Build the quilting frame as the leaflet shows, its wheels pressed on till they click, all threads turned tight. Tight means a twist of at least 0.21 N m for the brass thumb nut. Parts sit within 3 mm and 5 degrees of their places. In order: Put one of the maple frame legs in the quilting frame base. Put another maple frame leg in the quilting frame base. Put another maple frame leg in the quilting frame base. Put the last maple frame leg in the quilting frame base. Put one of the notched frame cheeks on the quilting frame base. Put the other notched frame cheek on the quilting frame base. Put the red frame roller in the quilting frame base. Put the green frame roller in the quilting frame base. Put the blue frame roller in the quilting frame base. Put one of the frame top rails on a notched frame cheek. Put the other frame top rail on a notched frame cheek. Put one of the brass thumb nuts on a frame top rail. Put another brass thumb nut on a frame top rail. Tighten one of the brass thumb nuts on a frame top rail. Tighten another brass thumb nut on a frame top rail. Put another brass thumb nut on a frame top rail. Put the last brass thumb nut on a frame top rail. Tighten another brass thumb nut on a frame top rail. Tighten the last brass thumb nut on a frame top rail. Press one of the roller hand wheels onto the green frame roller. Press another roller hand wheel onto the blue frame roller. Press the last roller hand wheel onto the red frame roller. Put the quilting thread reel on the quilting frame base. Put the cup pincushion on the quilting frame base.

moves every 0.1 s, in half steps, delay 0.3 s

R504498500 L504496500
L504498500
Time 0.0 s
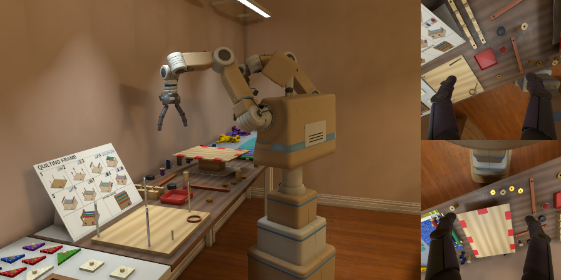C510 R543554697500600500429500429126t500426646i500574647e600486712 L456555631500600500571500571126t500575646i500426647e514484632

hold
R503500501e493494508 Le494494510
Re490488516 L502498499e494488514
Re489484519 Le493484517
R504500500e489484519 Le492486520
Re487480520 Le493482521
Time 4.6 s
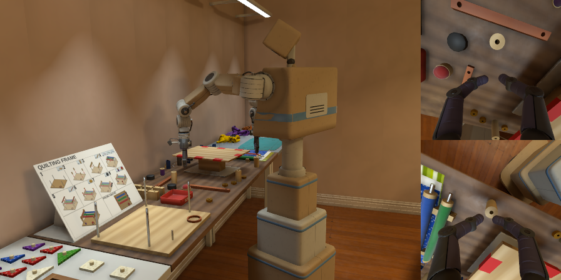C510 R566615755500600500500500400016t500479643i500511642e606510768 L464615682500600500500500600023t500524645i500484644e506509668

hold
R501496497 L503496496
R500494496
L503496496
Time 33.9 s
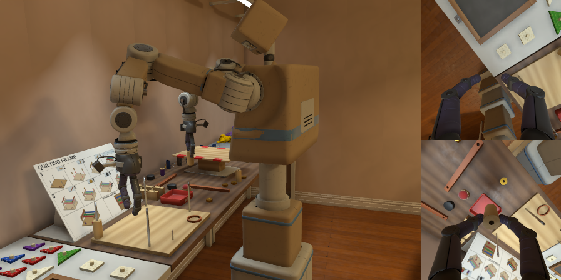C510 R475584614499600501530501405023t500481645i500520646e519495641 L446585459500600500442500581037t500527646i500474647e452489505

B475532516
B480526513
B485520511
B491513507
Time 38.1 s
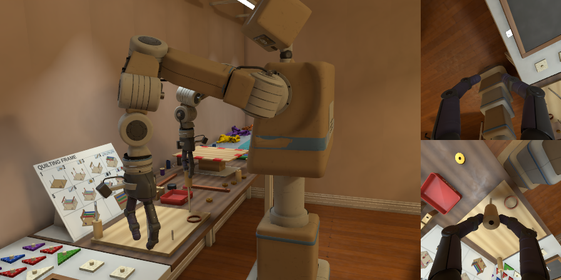C510 R475595574500600500539500408023t500481645i500520646e515502604 L462585417500600500435500576037t500527646i500474647e463489464

R502512504497500499500
R502528504495500498500
R504548503
R503560501
R503568501
R504570500
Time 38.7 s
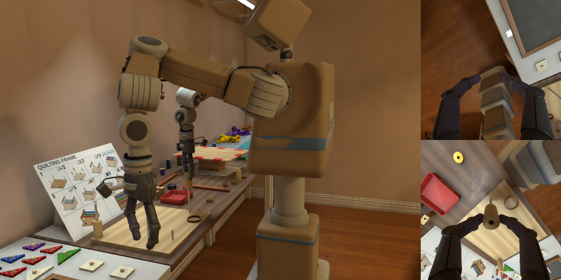C510 R475598574501600499539498408023t500481645i500520646e514504604 L462585417500600500435500576037t500527646i500474647e463489464

R504568500
R503560501
R503542501
R504522500
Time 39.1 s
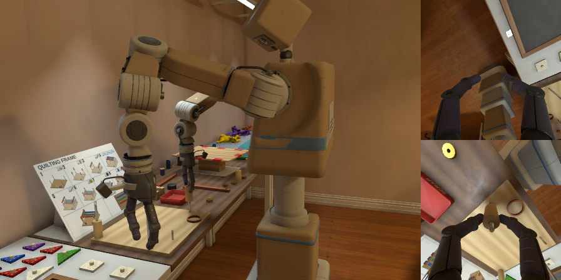C510 R475612574501600498539498408023t500481645i500520646e513514602 L462585417500600500435500576037t500527646i500474647e463489464

hold
R503500501
hold
hold
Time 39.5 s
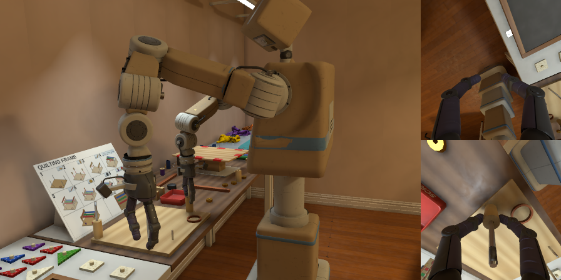C510 R475621574501600498539498408023t500481645i500520646e513521600 L462585417500600500435500576037t500527646i500474647e463489464

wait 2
Rt500506498i500490496
Rt500499500i500499500
Rt500498500i500502500
Rt500496500i500504500
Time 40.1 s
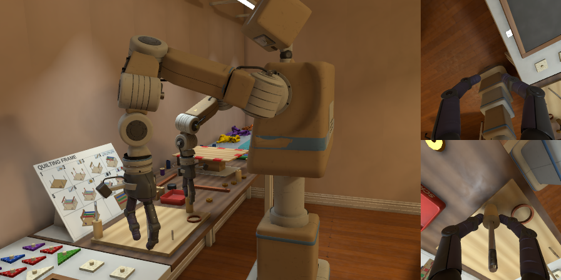C510 R475622574501600498539498408023t500480645i500520646e513522600 L462585417500600500435500576037t500527646i500474647e463489464

Rt500495500i500506500
Rt500495500
hold
hold
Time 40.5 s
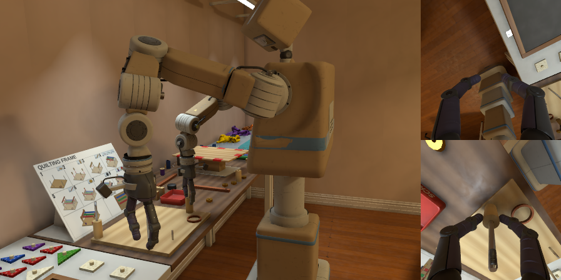C510 R475622574501600498539498408029t500477646i500523646e513522600 L462585417500600500435500576037t500527646i500474647e463489464

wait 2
R503476501t500499500i500501500
R503450501
R505418502e502438513
R507396505e504424518
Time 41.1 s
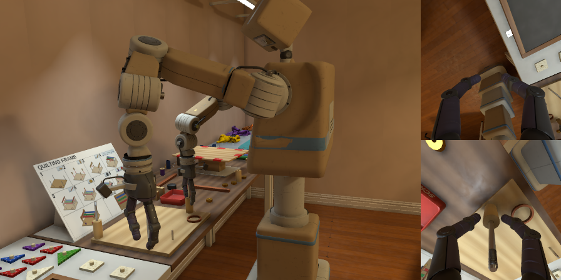C510 R475622574501600498539498408037t500473646i500527647e513521600 L462585417500600500435500576037t500527646i500474647e463489464

R515390522500506500500
R528404544499514498500
R545450578499524498500
R558494605501532497500
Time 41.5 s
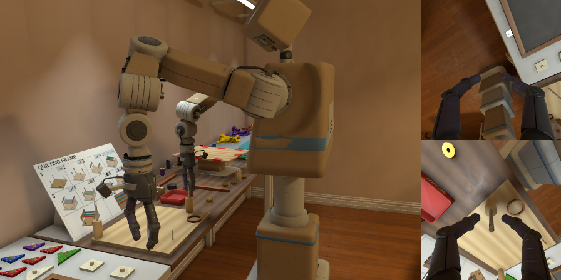C510 R475607574500600498539498408039t500472646i500528647e514510604 L462585417500600500435500576037t500527646i500474647e463489464

R565520620501536497500
R564526618502536499500
R565526615500536500500e568512580
R566526617500536500500
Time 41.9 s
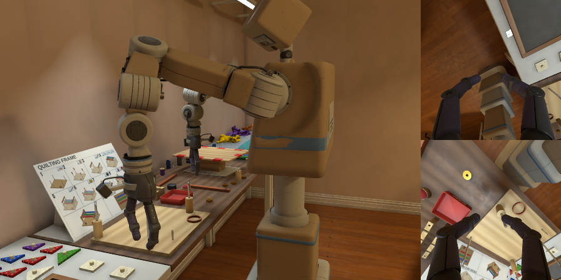C510 R483595589500600498524498403039t500472646i500528647e522503620 L462585417500600500435500576037t500527646i500474647e463489464

R566524617502536499500
R566526617502536499500
R563524616502536499500
R564526618502536499500
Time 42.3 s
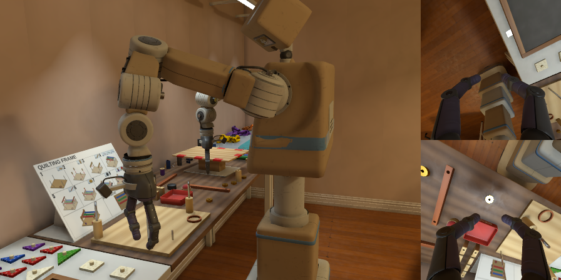C510 R495601613500600498498498400039t500472646i500528647e537505639 L462585417500600500435500576037t500527646i500474647e463489463

R564524614502534499500
R564524614502536499500e561514526
R561524613502536499500e549512519
R563524616503536501500e546520513 Le500502504
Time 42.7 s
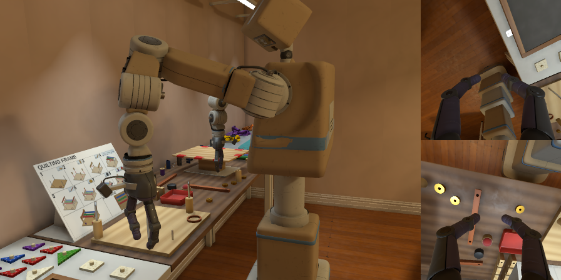C510 R509607638500600499472499404039t500472646i500528647e554510650 L462585417500600500435500576037t500527646i500474647e463489463

R560524611503534501500e536524509
R559522607502534499500e521528503
R548518586502528499500e504522500
R538512566503522501500
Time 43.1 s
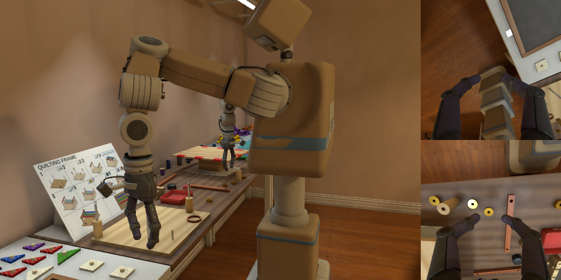C510 R521613662500600499449499414039t500472646i500528647e566513655 L462585417500600500435500576037t500527646i500474647e463489463

R523506542503512501500
R513502523502506499500
hold
hold
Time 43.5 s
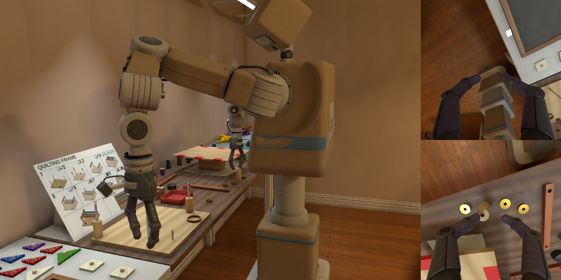C510 R531617681500600499432499427039t500472646i500528647e570517656 L462585417500600500435500576037t500527646i500474647e463489463

R501496497501502502500
hold
hold
hold
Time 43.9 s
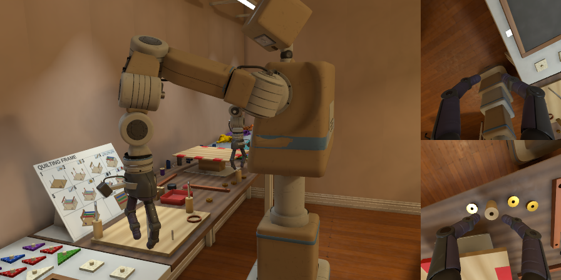C510 R533618684500600500430500429039t500472646i500528647e569518655 L462585417500600500435500576037t500527646i500474647e463489463

hold
R500496496
R499496494
R499496494
hold
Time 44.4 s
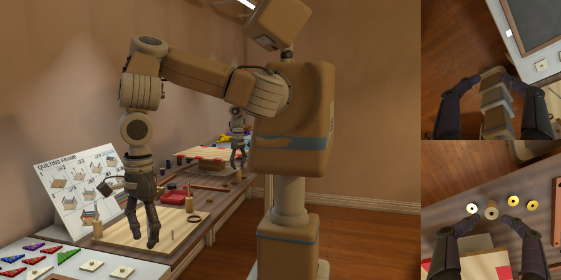C510 R533618684500600500429500429039t500472646i500528647e570518656 L462585417500600500435500576037t500527646i500474647e463489463

hold
hold
R503514496
R504530498
R502536499
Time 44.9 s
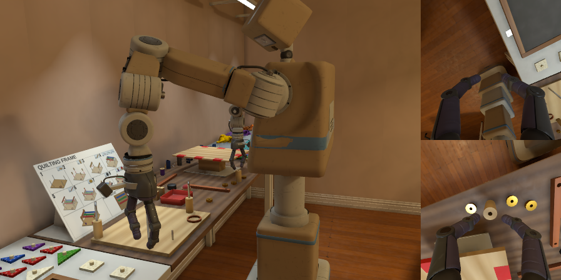C510 R533618684500600500429500429039t500472646i500528647e570518656 L462585417500600500435500576037t500527646i500474647e463489463

R502528499
R501516497
hold
hold
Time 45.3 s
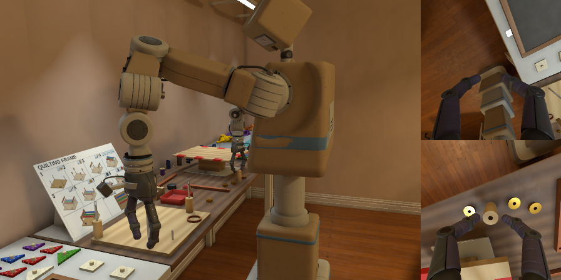C510 R533623684500600499429500429039t500472646i500528647e568521655 L462585417500600500435500576037t500527646i500474647e463489463

hold
hold
hold
R504496498
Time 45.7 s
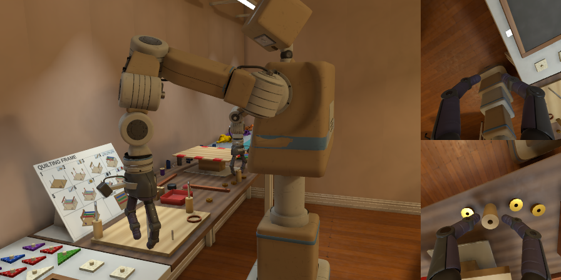C510 R533626684500600500429500429039t500472646i500528647e567523654 L462585417500600500435500576037t500527646i500474647e463489463

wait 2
R502496499
hold
Rt500504500i500495500
hold
Rt500504500i500495500
Rt500504500i500495500
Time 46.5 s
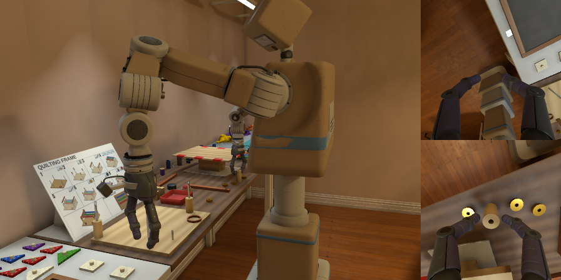C510 R533626684500600500429500429039t500472646i500528647e567523655 L462585417500600500435500576037t500527646i500474647e463489463

Rt500504500i500495500
Rt500504500i500495500
Rt500499501i500499500
Rt500504499i500492497
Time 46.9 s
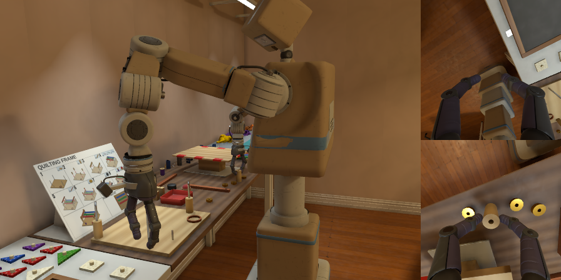C510 R533626684500600500429500429028t500477646i500522647e567523654 L462585417500600500435500576037t500527646i500474647e463489463

Rt500509496i500485494
Rt500514495i500481492
hold
hold
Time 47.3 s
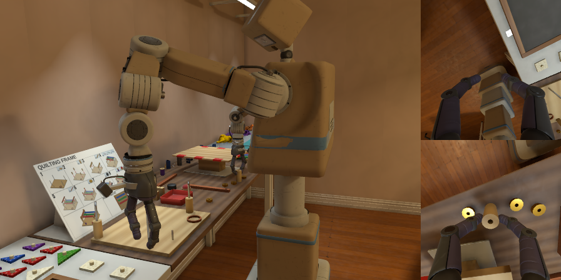C510 R533626684500600500429500429025t500478646i500519646e567523655 L462585417500600500435500576037t500527646i500474647e463489463

R501476497
R501452497
R501424497
R501406497
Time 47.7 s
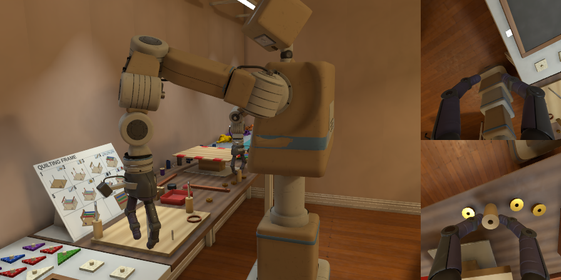C510 R533625684500600500429500429022t500480645i500519646e567523655 L462585417500600500435500576037t500527646i500474647e463489463

R501396497
R500394496
R502410495e503456496
R503430496
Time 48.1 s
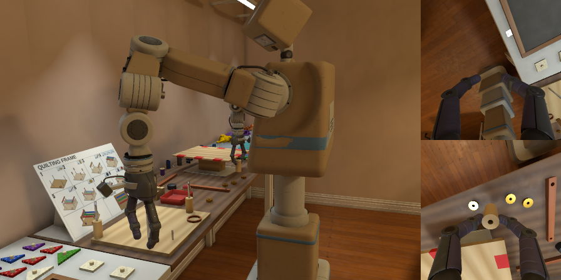C510 R533610684499600500429500429022t500480645i500519646e572516656 L462585417500600500435500576037t500527646i500474647e463489463

R503460496
R501484497
hold
hold
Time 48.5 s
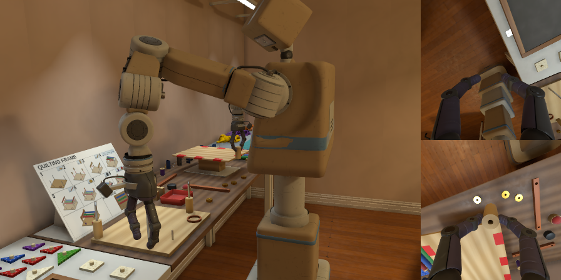C510 R533593684499600500429499429022t500480645i500519646e576507656 L462585417500600500435500576037t500527646i500474647e463489463

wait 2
L500500496
L497502490497500504500
L491506478490502507500e495518509
L483508464484502512500e491536513
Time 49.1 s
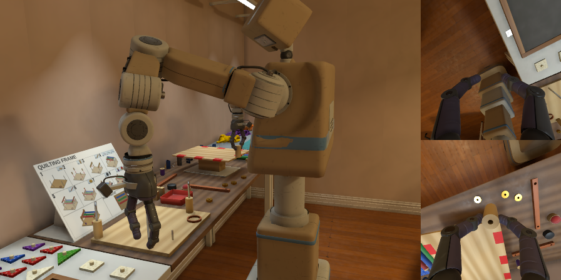C510 R533593684500600500429500429022t500480645i500519646e576506656 L462585417500600500435500576037t500527646i500474647e463489463

L474510450477504518500e488548517
L466508439471508523500e488560521
L458504431464514526500e490576525
L448498430459520531500e493586526
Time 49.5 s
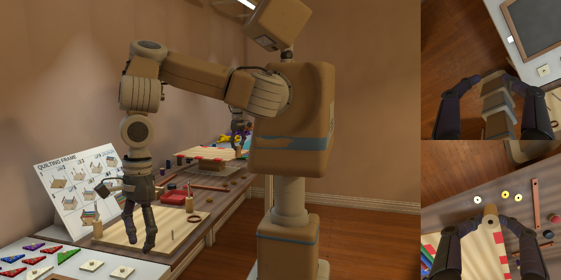C510 R533593684500600500429500429022t500480645i500519646e576506656 L460586413495600494435502576037t500527646i500474647e462493464

L441490433457526534500e497598530
L435484443456532537500e505610529
L433476462458540538500e513618523
L431474482460548537500e524624517
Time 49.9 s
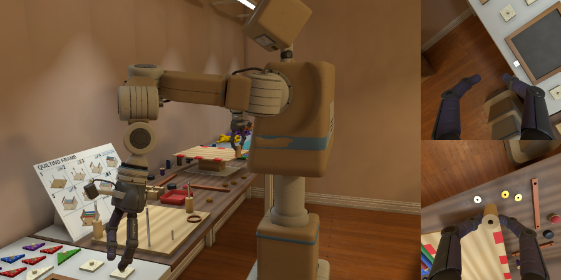C510 R533593684500600500429500429022t500480645i500519646e576506656 L451587399477593472441509580037t500527646i500474647e460506468

L436476502462554536500e534626515
L448484521466558532500e546628507
L465494537472560525500e557628499
L481504549478560519500e565618493
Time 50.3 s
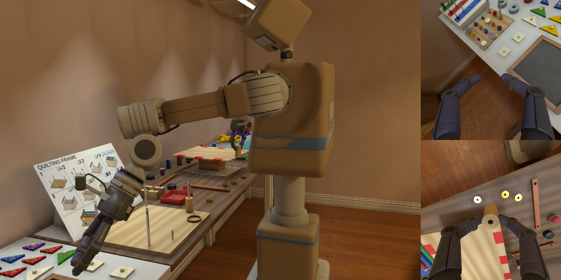C510 R533593684500600500429500429022t500480645i500519646e576506656 L436583391446573458460522589037t500527646i500474647e462529472

L499514554484556512500e566602486
L515522544487550506500e561580475
L527528529491542500500e556566469
L533530513493532495500e552554466
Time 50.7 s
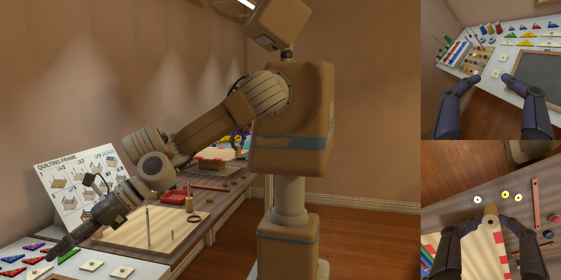C510 R533593684500600500429500429022t500480645i500519646e576506656 L426581398420554473493537593037t500527646i500474647e473555471

L533528504494524492500e544542467
L529524499497518493500e533528473
L520516499497512495500e523518482
L511506499
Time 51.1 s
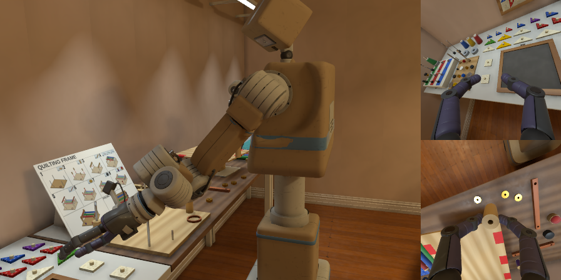C510 R533593684500600500429499429022t500480645i500519646e576506656 L430587406416553493520544588037t500527646i500474647e486570465

Rt500513495i500483494 L505502497
hold
L501498497
hold
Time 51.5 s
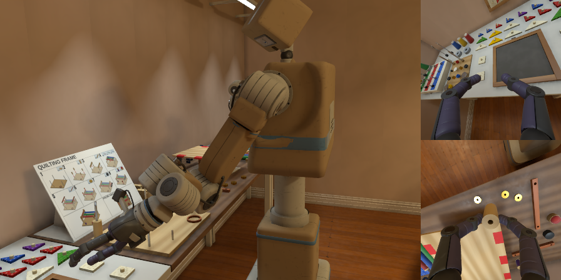C510 R533593684500600500429500429022t500480645i500519646e575506656 L434591406417556499530545584037t500527646i500474647e492575461

hold
L498494496499502498500
L493486495494508496500
L487478491487512495500e498500486
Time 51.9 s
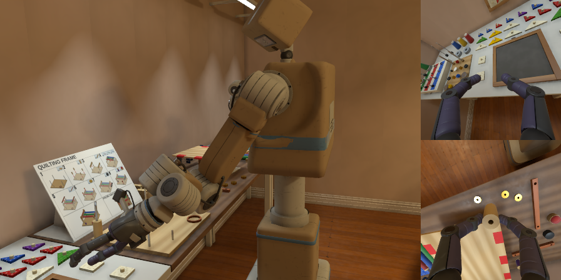C510 R533593684500600500429500429022t500480645i500519646e575506656 L435591406417556499530545584037t500527646i500474647e491575461

L479470488480518492500e494498483
L471460490475522490500e495498476
L465452492467526487500e500500467
L461448497459528484500e500498462
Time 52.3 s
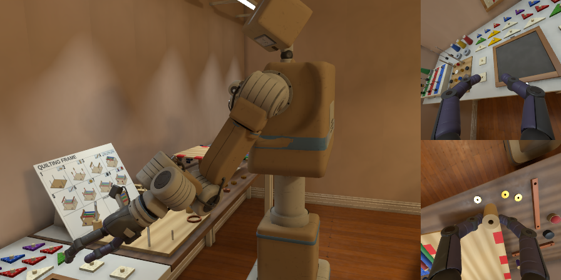C510 R533593684500600500429500429022t500480645i500519646e575506656 L432588405419559501536549579037t500527646i500474647e492575459

L458446505453530481500e501498460
L455446517448532479500e501496455
L454450529442532477500e502494453
L457456539438532477500e501492451
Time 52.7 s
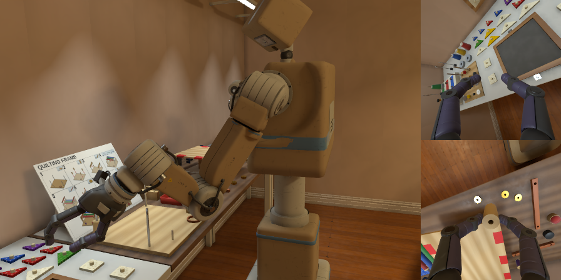C510 R533593684500600500429500429022t500480645i500519646e575506656 L425579404427568499556561556037t500527646i500474647e492575452

L460464550432532479500e501490446
L467472560429530481500e501484442
L477486567426528485500e502480439
L490502562428528488500e503476441
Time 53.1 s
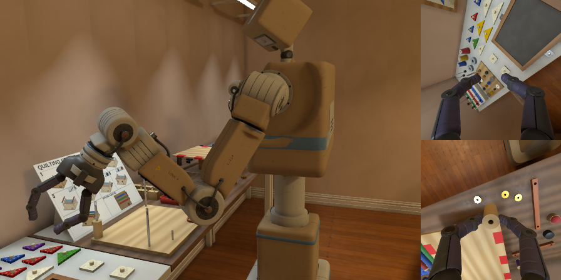C510 R533593684500600500429500429022t500480645i500519646e575506656 L415570411439577482576563514037t500527646i500474647e493574440

L502518555428528493500e503472441
L514532542431530496500e503470443
L523542529436530496500e504468445
L529550515444530494500e502468450
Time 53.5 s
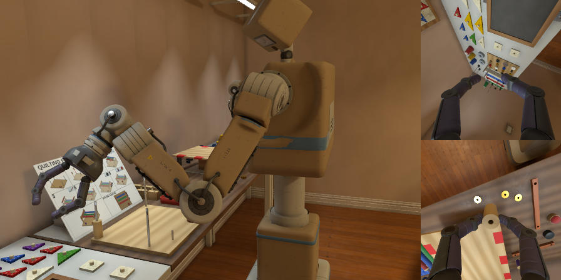C510 R533593684500600500429500429022t500480645i500519646e576506656 L411568423441567454581548467037t500527646i500474647e493570427

L534552501451530495500e505468455
L539548492457528494500e506470462
L536542487465526492500e505474469
L530534483474520493500e503480479
